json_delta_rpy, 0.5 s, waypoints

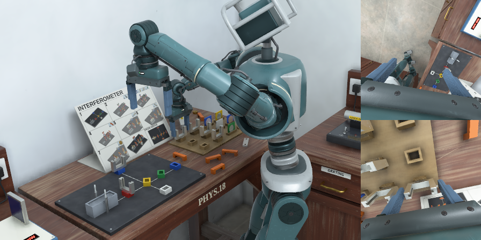R 401 -413 908, 0 0 -100, 58 81 0, 78. L 360 378 1329, 0 1 -100, 89 -46 0, 110. Base. Camera 90 1652 1824, 14 -91 -38, -99 -12 -7

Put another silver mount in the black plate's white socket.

{"right": {"position": {"x": 0.0, "y": 0.0, "z": -0.1}, "grip": 0.50}, "base": {"forward": -0.1, "left": 0.2, "turn_left": 0.0}}
